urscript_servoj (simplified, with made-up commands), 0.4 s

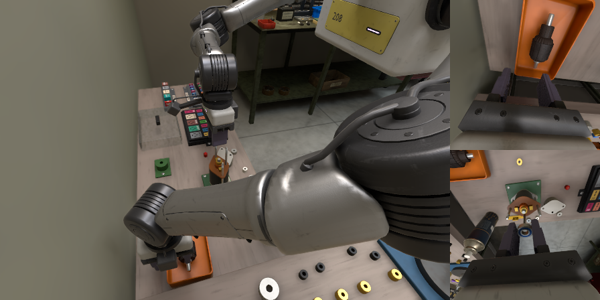R joints 64 12 -85 99 64 -93 81, 433 41 222, 0 0 -100, 7 -100 0, 25. L joints 79 31 -120 68 -85 53 -54, 590 265 103, 0 0 -100, -100 4 0, 50. Torso joints 524. Base. Camera 542 468 591, -21 -69 -69, -96 27 3
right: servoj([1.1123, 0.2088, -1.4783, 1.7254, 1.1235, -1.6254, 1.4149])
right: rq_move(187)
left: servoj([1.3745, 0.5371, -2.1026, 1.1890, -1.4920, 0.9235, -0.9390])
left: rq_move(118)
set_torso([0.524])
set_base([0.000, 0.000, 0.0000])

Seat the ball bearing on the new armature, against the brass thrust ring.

right: servoj([1.0361, 0.1886, -1.5371, 1.6369, 1.0415, -1.5361, 1.4458])
right: rq_move(255)
left: servoj([1.3757, 0.5376, -2.1027, 1.1904, -1.4925, 0.9238, -0.9384])
